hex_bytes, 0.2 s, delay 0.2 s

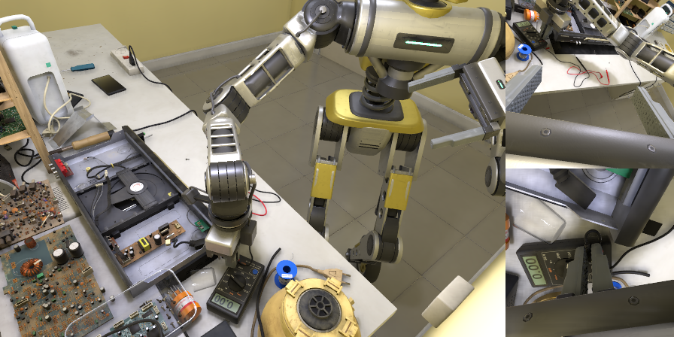R -12 565 362, 5 100 -1, 31 0 95, 7. L 316 294 487, -90 43 4, -12 -35 93, 110. Camera 610, 3 67 74, 100 -5 0

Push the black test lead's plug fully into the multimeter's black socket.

801800825800800800FFC800800800800800800000
